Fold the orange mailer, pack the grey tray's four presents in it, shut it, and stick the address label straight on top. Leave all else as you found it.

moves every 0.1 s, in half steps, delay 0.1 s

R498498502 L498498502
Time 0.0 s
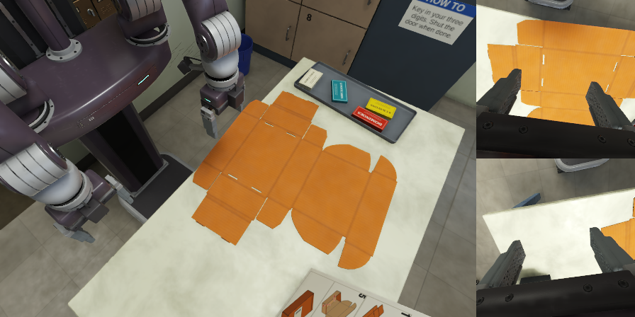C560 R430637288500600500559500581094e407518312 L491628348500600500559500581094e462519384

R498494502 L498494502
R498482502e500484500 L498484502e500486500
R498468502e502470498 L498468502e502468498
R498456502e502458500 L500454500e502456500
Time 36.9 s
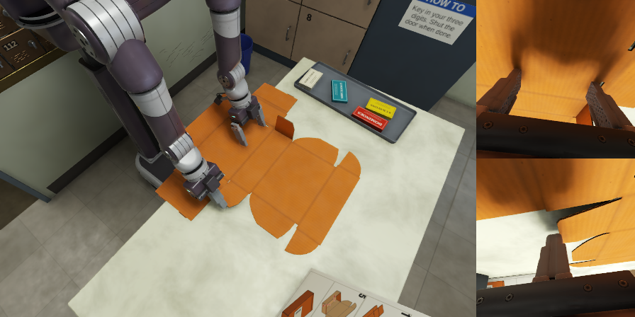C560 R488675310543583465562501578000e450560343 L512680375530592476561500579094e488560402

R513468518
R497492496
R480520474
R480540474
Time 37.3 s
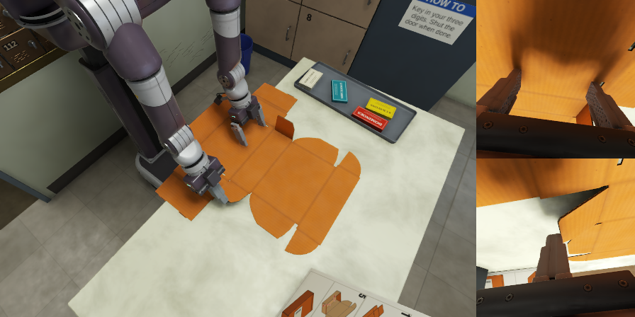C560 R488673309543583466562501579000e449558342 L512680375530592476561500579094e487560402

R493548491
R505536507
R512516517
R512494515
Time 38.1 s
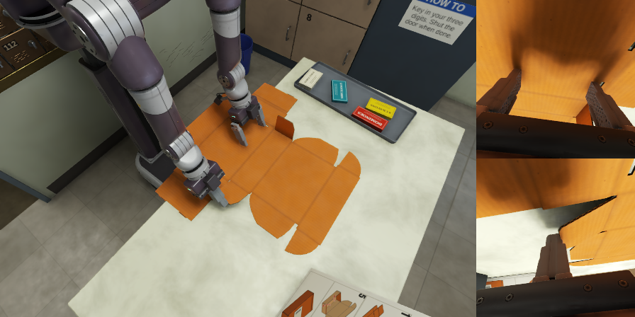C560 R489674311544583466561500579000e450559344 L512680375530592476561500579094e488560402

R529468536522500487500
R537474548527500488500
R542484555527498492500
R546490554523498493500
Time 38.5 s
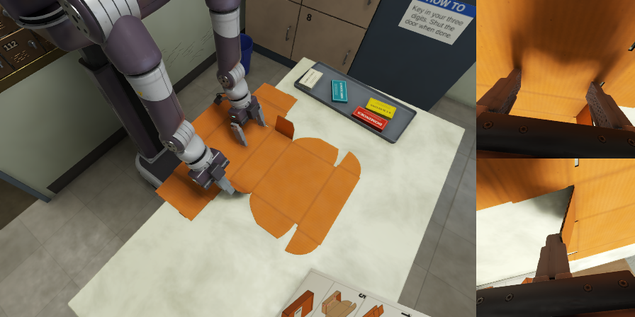C560 R496668320550584480561482578000e451553345 L512680375530592476561500579094e487560402

R542502555520498495500
R539518551512498498500
R536530546508498499500
R527538537
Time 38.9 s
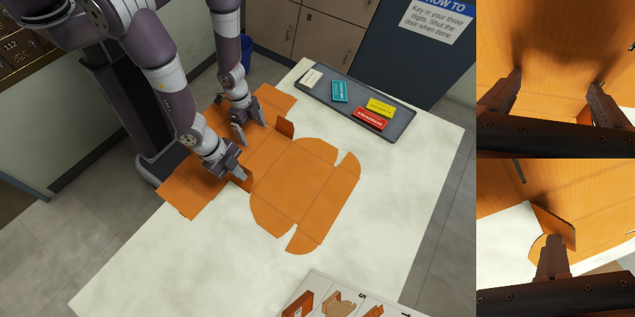C560 R505671331552585489559473576000e456557350 L512680375530592476561500579094e487560402

R520540528
R513538518
R507530509
R503516506
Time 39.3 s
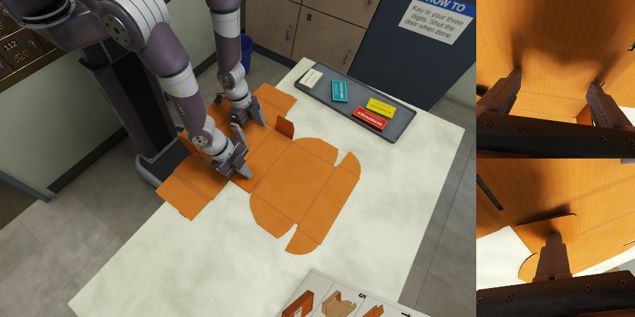C560 R508679335552585490559473576000e458565353 L512680375530592476561500579094e487560402

R501502506
R498482518498500500500
R496456531494500501500
R493432523490500501500
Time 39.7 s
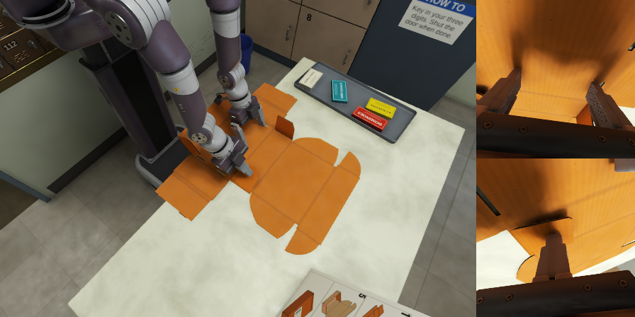C560 R507675338552584488559474576000e459560356 L512680375530592476561500579094e487560402

R493424505486500504510
R493428477483502508509
R495442450479502511520
R498470422478500515500
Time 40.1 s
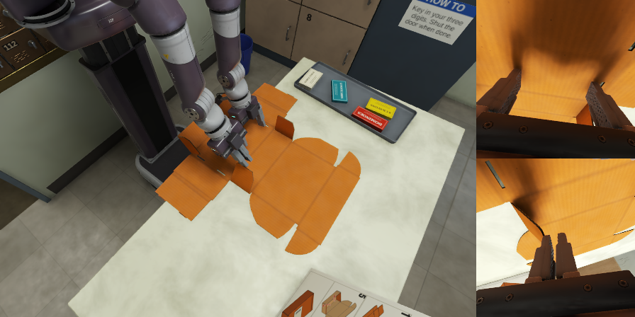C560 R506660334548584477561487578010e458546358 L512680375530592476561500579094e487560402

R498496411478500517500
R500504439485500512500
R499500476
hold
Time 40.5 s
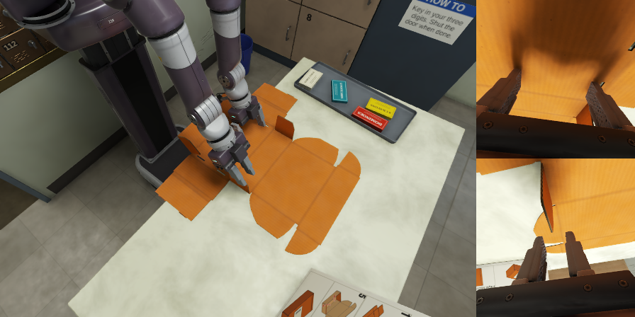C560 R505660322541585468561500579030e458547355 L512680375530593476561500579094e487560402

R500500500
hold
hold
hold
hold
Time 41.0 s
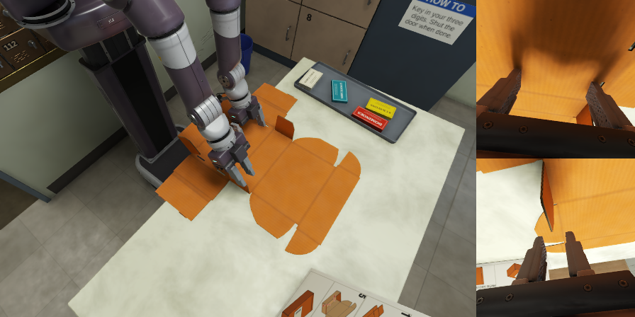C560 R505660322541585468561500579030e458547355 L512680375530592476561500579094e487560402

R500526498
R497554496
R497566496
R496562497500502500500
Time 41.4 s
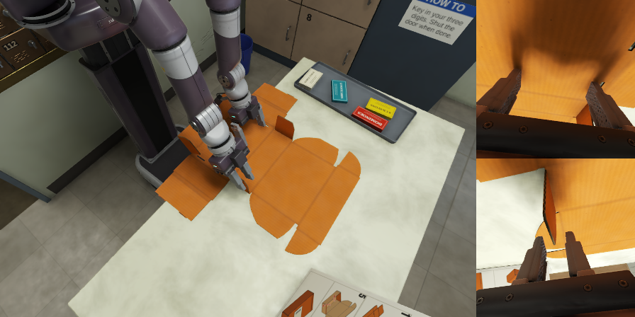C560 R505669321541585468561500579030e458555354 L512680375530592476561500579094e487560402

R498536498
R498512500
hold
R500500502500500500497
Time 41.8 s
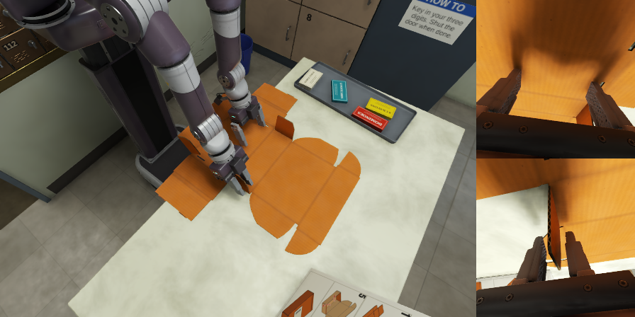C560 R504674321541585468562500579030e458560354 L512680375530592476561500579094e487560402

hold
R502500500500500502497
hold
R500500500500500500496
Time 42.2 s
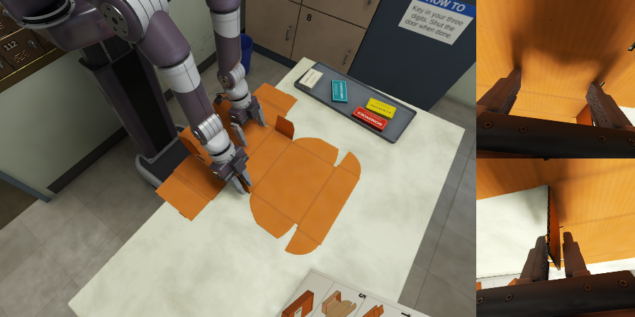C560 R504674321540586468562500579024e458560354 L512680375530592476561500579094e487560402

hold
R502500500500500500497
hold
R502500502500500500497
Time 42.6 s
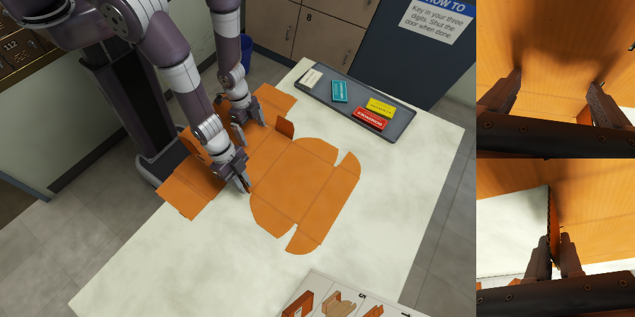C560 R504674321540586468562500579017e458560354 L512680375530592476561500579094e487560402

R500500502
R500500500500500500496
hold
hold
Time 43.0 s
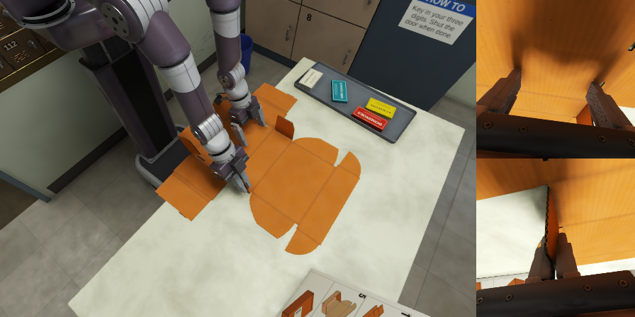C560 R504674321541586468562500579010e458560354 L512680375530592476561500579094e487560402

hold
R500500500498500500497
hold
R492492503500500502500
R482480513
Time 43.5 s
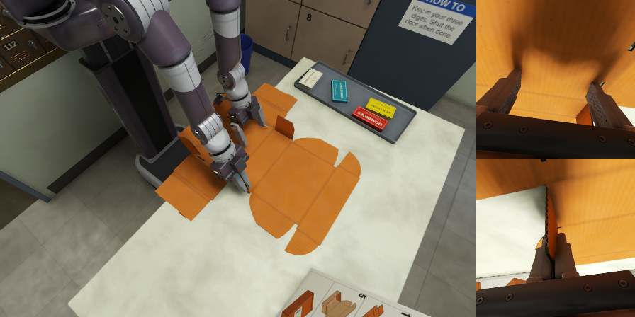C560 R505674322541585468562500579008e458560354 L512680375530592476562500579094e487560402

R472470520501500504500
R467468525501500506500
R465476525503500506500
R465484525
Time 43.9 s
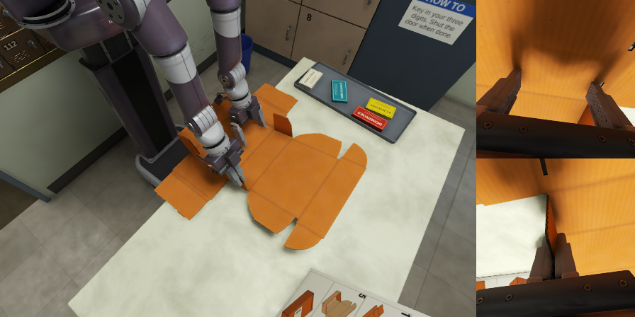C560 R499669326539587469562500579008e458553355 L512680375529593475563501578094e488560402

R465490525501500504500
R467494527501500506500
R466498529503498506500
R466502529503498506500
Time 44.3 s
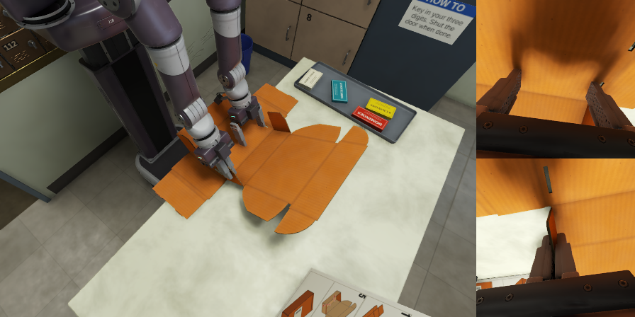C560 R493668331538587470562500578007e457550357 L512680375529593476563501578094e487560402

R466506529503498506500
R466514529503498506500e508502503 Le500520498
R466520529503498506500
R469526526
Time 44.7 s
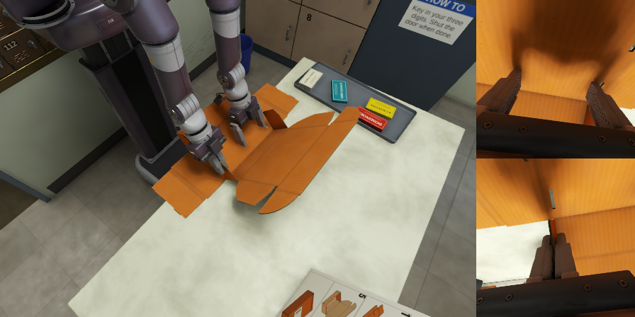C560 R486670336537588471563499578008e458550357 L512680375529593476562500578094e487560402

R475532522501498506500
R482536515
R491532507
R498522502501498504500
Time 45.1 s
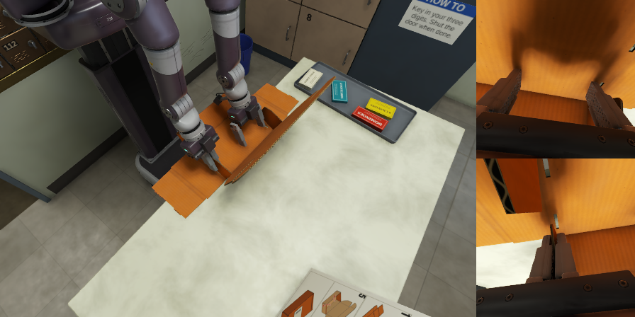C560 R482674340536589472562500578008e458554358 L512680375530592476562500578094e487560402

hold
hold
R506510497
hold
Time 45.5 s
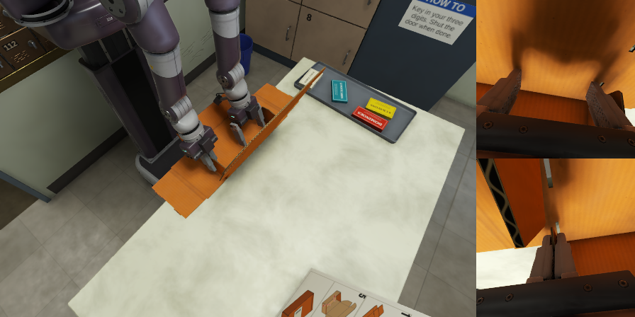C560 R481676340535589473562500579007e458555358 L512680375530592476562500578094e487560402

R504512499
R500518502500504502500
R496522503500506502500
R494524503500506502500
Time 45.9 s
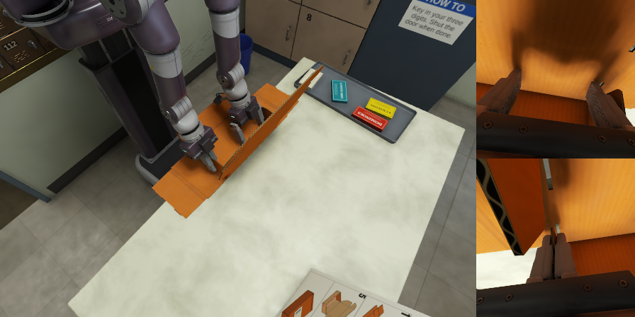C560 R481677340535589472563500578007e458556359 L512680375530592476562500578094e487560402

R494520503500504502500
R498514500
hold
hold
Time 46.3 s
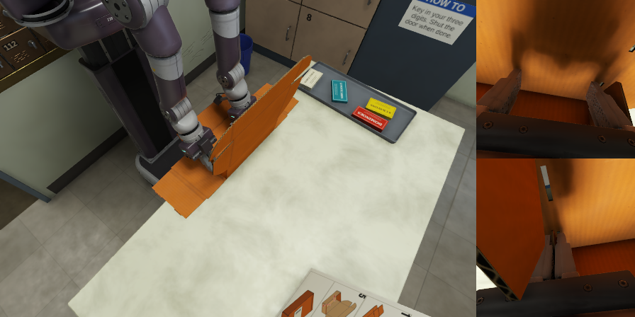C560 R480679341535589471564500577007e458558360 L512680375530592476562500578094e487560402

R502514498
R502518498500500502500
R504516497
hold
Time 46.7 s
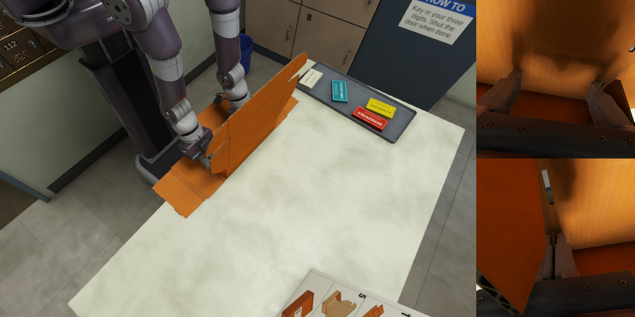C560 R479680341535589471564500577007e458559360 L512680375530592476562500578093e487560402

hold
hold
L488476502498500498500
L471434498495502495500
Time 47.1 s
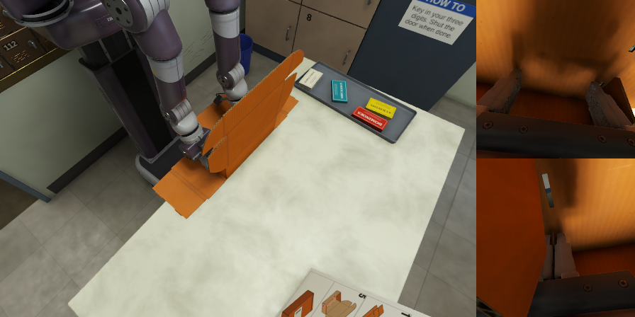C560 R480680341535589471564500577007e458560360 L511680375530592476562500579094e487558402

R500504498 L471404496493502491500
L473404512495500493500
L488420534497500496500
L507440554
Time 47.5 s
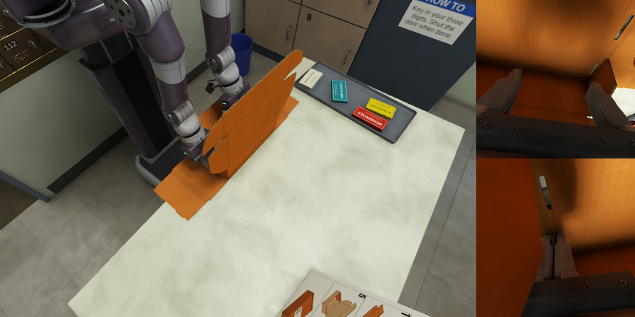C560 R480681341534590471564500577007e458559359 L506661376534590472563501578094e482540403

L521468564
L525490567
L525502567
L520508562
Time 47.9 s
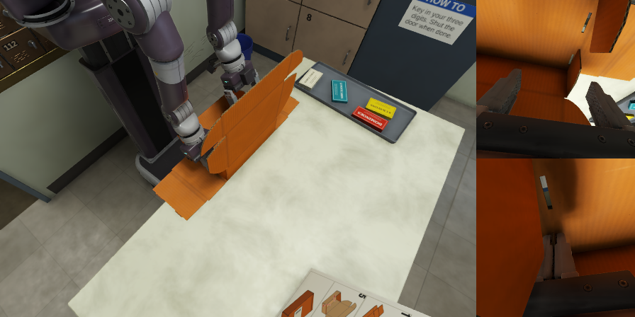C560 R480681341534590471564500577007e458559359 L510656389534590472563501578094e490536410

L502526548
L486544532
L479552521
L476550517
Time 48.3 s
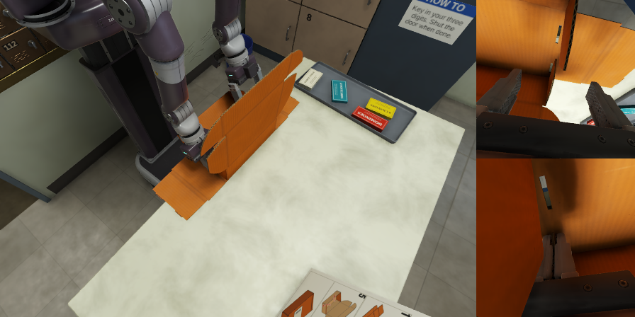C560 R480681341534590471564500577007e458559359 L511663398534590472563500578094e493544412

L482542513
L487532508
L491528507
L495526505
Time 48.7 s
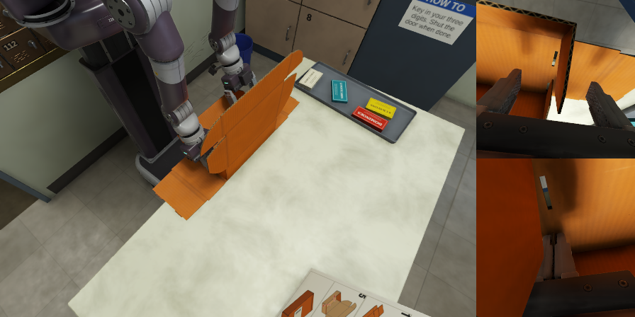C560 R480681341534590471564500577007e458559360 L508672401534590472563500578094e492552411

L502526498
L511522490500500500497
L518516487
L520510485500500500497
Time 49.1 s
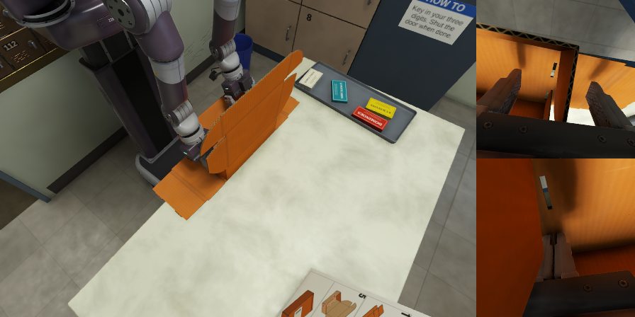C560 R480681341534590471564500577007e458559360 L509677399534590472562500578091e493557411

L522510483
L524512481500500498497
L524514483
L527514478498500498497
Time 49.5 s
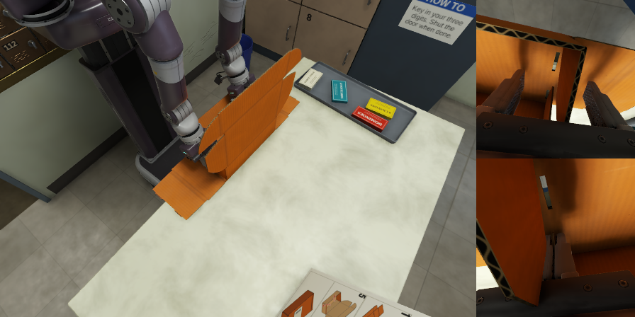C560 R480680341534589471564500577007e458559359 L513678396534590473562500578085e495557411

L529516476
L529518478498500498497
L520518483
L513518488497498496497
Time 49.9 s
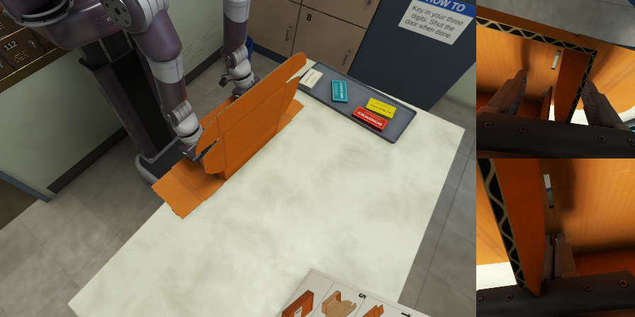C560 R479680341533590472565500576008e458559359 L517678393532591473563500578079e496558412

hold
L509514493495498495497
hold
L509516493497500496497
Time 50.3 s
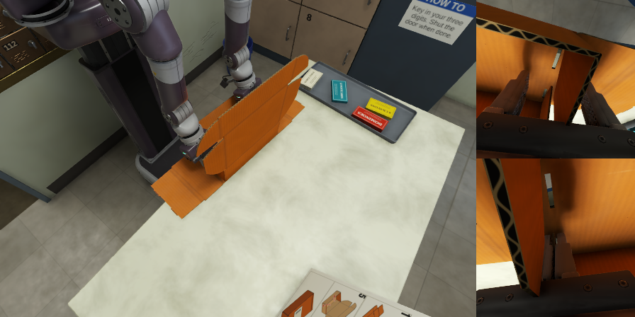C560 R479681341533590472565500576007e458559359 L517678393533591473563500578073e496558412

hold
L509516493495498495497
hold
L507516495497498496497
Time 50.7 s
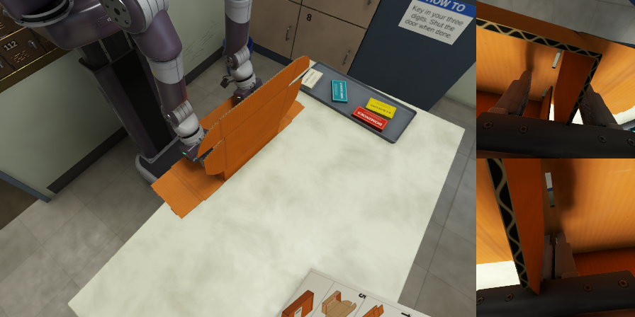C560 R479681341533590472565500576007e458559359 L517678393533591473563500578067e496558412

hold
L507516493495500495497
hold
L507516495497498496497
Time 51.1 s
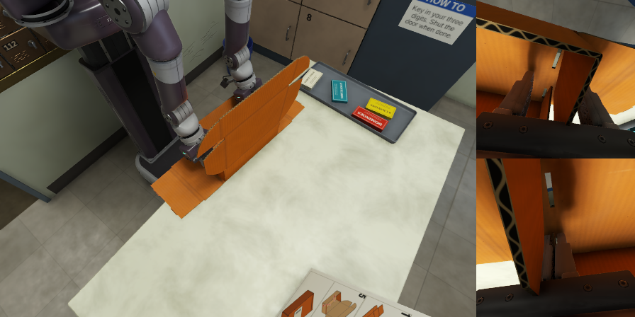C560 R479681341533590472565500576007e458559359 L517678393533591473563500577061e496558412

hold
L507514493495498495497
hold
L507516495496498497497
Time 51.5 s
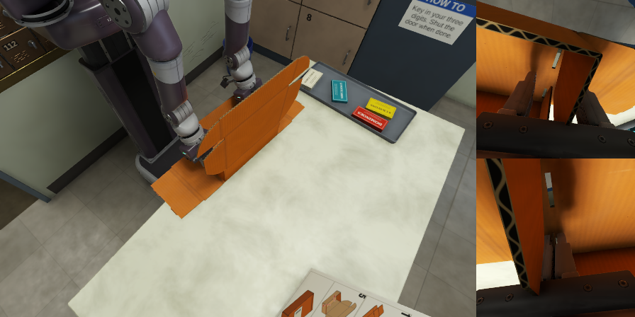C560 R479681341533590472565500576007e458559359 L517678393533591473563500578055e496558412

hold
L507516495497500494497
L507516495497500494500
L507516495496498497497
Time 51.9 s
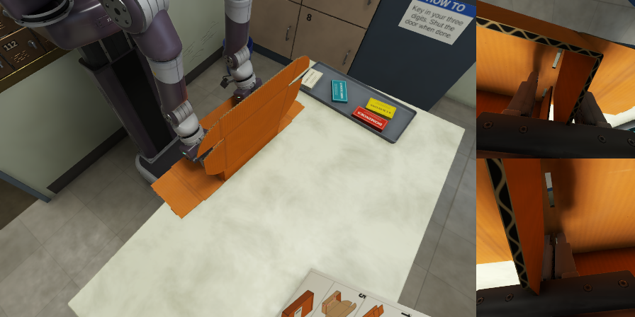C560 R479681341533590472565500576007e458559359 L517678393533591474563500577049e496558412

L507516495496498497500
L507516495497500494497
hold
L507516495496498497497
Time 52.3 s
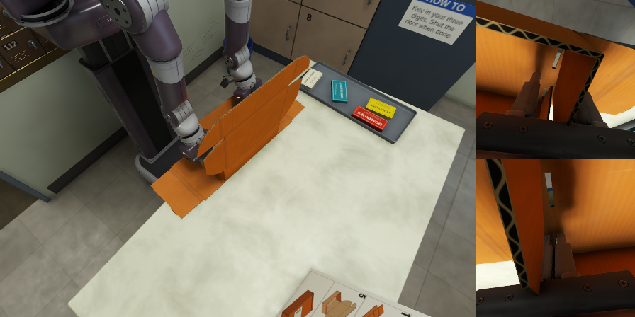C560 R479681341533590472565500576007e458559359 L517678393533591474563500578043e496558411

L507516495496498497500
L507516495495500495497
hold
L507516495496500497497
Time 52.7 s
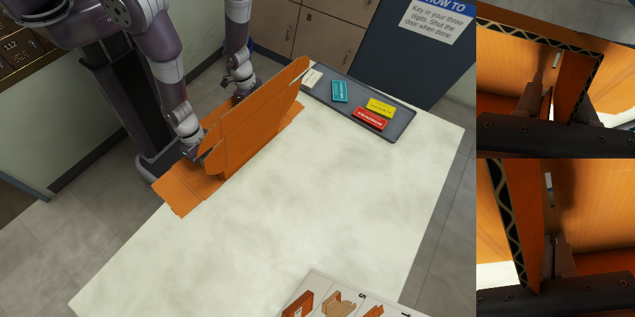C560 R479681341533590472565500576007e458559359 L517678393533591473563500578037e496558412

hold
L509516495497498494497
hold
L507516495496500497497
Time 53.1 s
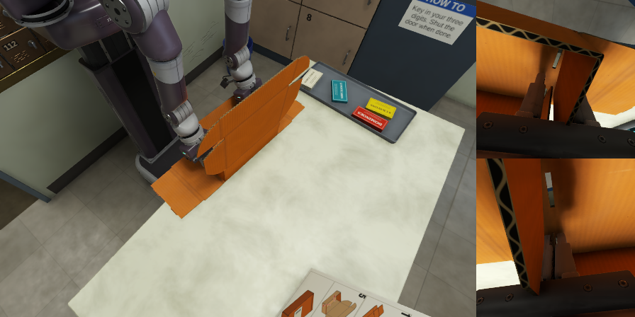C560 R479681341533590472565500576007e458559359 L517678393533591474563500578031e496558411

L507516495496500497500
L507516495495500495497
hold
L507516495497500496497
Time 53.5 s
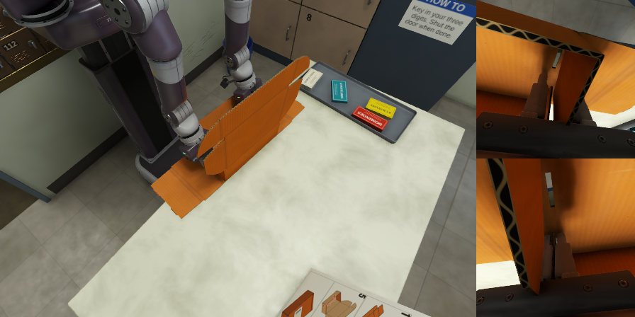C560 R479681341533590472565500576007e458559359 L517678393533591473563500578025e496558412

hold
L507516495496498497497
hold
L507516495495500495497
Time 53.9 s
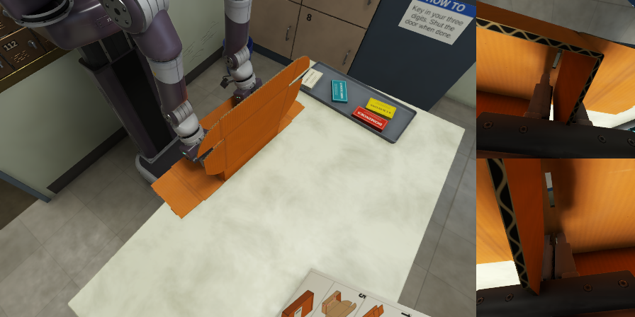C560 R479681341533590472565500576007e458559359 L517678393532591474563500578019e496558412

hold
L507516495497500496497
hold
L509516495495498495497
